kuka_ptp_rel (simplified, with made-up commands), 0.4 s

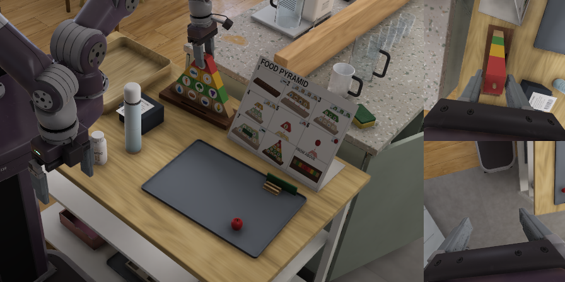R joints -22 -4 21 110 0 54 22, 341 -71 432, 0 0 -100, 0 100 0, 94. L joints 100 61 11 62 14 47 78, 7 706 193, 17 2 -98, 13 -99 1, 46. Torso joints 771. Base. Camera 1055 -531 1284, -47 59 -66, 74 67 7

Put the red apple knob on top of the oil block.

R: PTP_REL {A1 0.05, A2 -0.01, A3 0.03, A4 0.03, A5 0.01, A6 -0.05, A7 -0.06}
L: PTP_REL {A1 -0.02, A2 -0.86, A3 -0.06, A4 0.47, A5 -0.11, A6 0.49, A7 -0.07}
